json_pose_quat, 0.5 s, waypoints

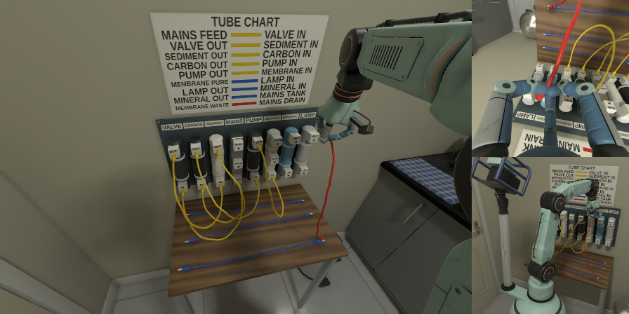R 485 -142 1273, 25 -12 -96, 37 93 -2, 0, tips 0 -11 132, 1 1 132, -7 4 131. Base. Head -8 36. Camera 59 198 1547, 80 -11 -59, -14 -99 0
{"arm": {"position": [0.485, -0.142, 1.273], "rotation": [0.135, 0.184, 0.973, -0.036], "gripper": 0.000, "thumb": [0.000, -0.011, 0.132], "index": [0.001, 0.001, 0.132], "middle": [-0.007, 0.004, 0.131]}, "base": [0.000, 0.000, 0.000], "head": [-0.142, 0.628]}

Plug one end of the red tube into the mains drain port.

{"arm": {"position": [0.451, -0.032, 1.200], "rotation": [0.138, 0.129, 0.982, -0.027], "gripper": 0.035, "thumb": [0.000, 0.016, 0.105], "index": [-0.030, -0.017, 0.084], "middle": [0.023, -0.014, 0.090]}, "head": [-0.140, 0.629]}
